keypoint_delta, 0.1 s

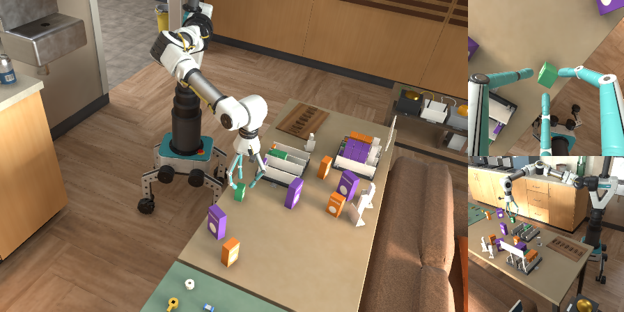R 102 904 979, 0 100 0, -94 0 33, 48, tips 0 -31 200, 26 15 200, -26 15 200. Base. Camera 1781, 5 63 78, 100 -8 0

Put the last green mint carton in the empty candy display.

R500516499495500503504500500i500500500m500500500 B500500500
